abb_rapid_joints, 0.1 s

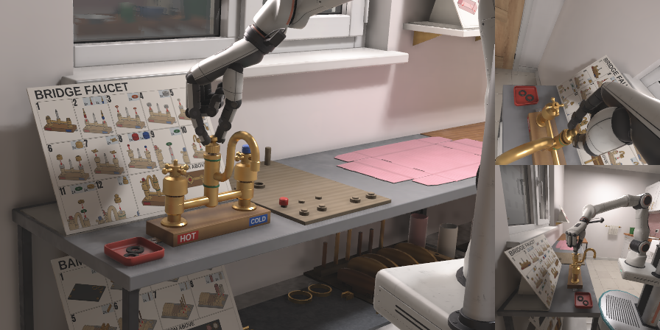R joints -26 8 102 19 50 -68, 540 350 194, 0 1 -100, 46 89 1, 0, tips 8 54 177, 33 79 179, 9 64 101, -14 59 90, -31 58 81. Torso joints 407. Base. Camera -927 921 559, 88 -39 -26, -39 -92 4
MoveAbsJ [-26.4,8.5,101.9,19.3,50.1,-68.3], vmax, fine, tool0;
g_MoveTo 0.0;
Set_thumb [8.1,54.2,176.6];
Set_index [32.9,78.7,178.5];
Set_middle [9.4,63.7,100.9];
Set_ring [-13.8,59.2,90.0];
Set_little [-30.6,57.6,81.0];
Set_torso [406.9];
Set_base [0.0,0.0,0.0];

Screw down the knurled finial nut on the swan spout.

Set_thumb [18.7,56.7,175.0];
Set_index [26.9,74.2,175.5];
Set_middle [9.4,63.6,100.9];
Set_ring [-13.8,59.2,89.8];
Set_little [-30.0,57.7,80.5];
Set_base [-0.2,0.0,0.0];
